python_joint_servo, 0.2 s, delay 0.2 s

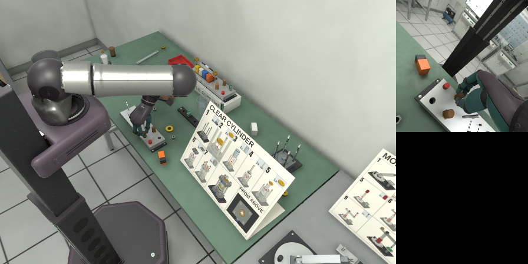R joints 41 99 52 95 110 -77 48, 332 10 53, -4 0 -100, -100 3 4, 6, tips 16 34 124, 24 56 125, 5 56 125, -10 43 56, -22 42 51. Torso joints 902. Base. Camera -189 -688 1009, 52 40 -75, 61 -79 0
arm.servo_j([0.720, 1.725, 0.909, 1.667, 1.926, -1.336, 0.843])
arm.gripper.move(0.006)
arm.move_thumb(0.016, 0.034, 0.124)
arm.move_index(0.024, 0.056, 0.125)
arm.move_middle(0.005, 0.056, 0.125)
arm.move_ring(-0.010, 0.043, 0.056)
arm.move_little(-0.022, 0.042, 0.051)
torso.move(0.902)
base.move(0.000, 0.000, 0.000)

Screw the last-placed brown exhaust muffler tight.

arm.servo_j([1.118, 1.759, 0.900, 1.784, 2.044, -0.908, 1.389])
arm.gripper.move(0.000)
arm.move_thumb(0.016, 0.046, 0.120)
arm.move_index(0.022, 0.049, 0.123)
arm.move_middle(0.005, 0.049, 0.121)
arm.move_little(-0.021, 0.042, 0.051)
